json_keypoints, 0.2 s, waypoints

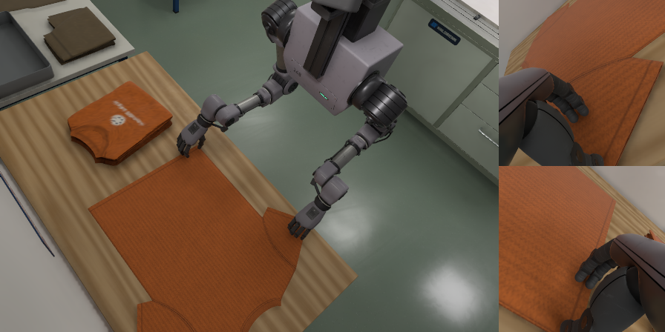R 345 -252 24, 1 0 -100, 100 0 1, 50, tips 15 14 125, 23 79 125, 5 79 125, -14 80 122, -35 80 110. L 224 254 24, 2 1 -100, -100 0 -2, 50, tips 15 -14 125, 23 -79 125, 5 -80 125, -14 -79 122, -35 -80 109. Base. Camera 928 443 1362, -45 -31 -84, -74 65 16
{"right": {"points": [343.6, -252.0, 143.9, 309.8, -251.7, 23.6, 379.4, -251.8, 24.2], "thumb": [15.2, 14.4, 124.6], "index": [23.4, 78.9, 125.4], "middle": [5.0, 79.3, 125.1], "ring": [-13.7, 79.5, 121.8], "little": [-34.9, 79.8, 109.6]}, "left": {"points": [221.5, 253.7, 144.2, 188.6, 254.4, 23.6, 258.5, 254.3, 24.9], "thumb": [15.2, -14.2, 124.6], "index": [23.4, -78.8, 125.4], "middle": [5.0, -79.5, 125.3], "ring": [-13.7, -79.4, 121.7], "little": [-34.9, -79.6, 109.0]}, "base": [0.0, 0.0, 0.000]}

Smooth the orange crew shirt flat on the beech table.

{"right": {"points": [342.9, -253.3, 137.9, 309.0, -252.8, 17.6, 378.9, -252.1, 18.2], "thumb": [15.3, 14.1, 124.6], "index": [23.5, 79.0, 125.4], "middle": [5.0, 79.1, 124.8], "ring": [-13.8, 81.0, 121.7], "little": [-34.6, 80.0, 109.7]}, "left": {"points": [220.7, 254.4, 138.2, 187.7, 255.1, 17.6, 258.0, 255.0, 18.9], "thumb": [15.3, -13.9, 124.6], "index": [23.5, -79.0, 125.4], "middle": [5.0, -79.0, 124.8], "ring": [-13.8, -79.2, 121.7], "little": [-35.1, -79.3, 109.5]}, "base": [-0.1, 0.1, 0.000]}
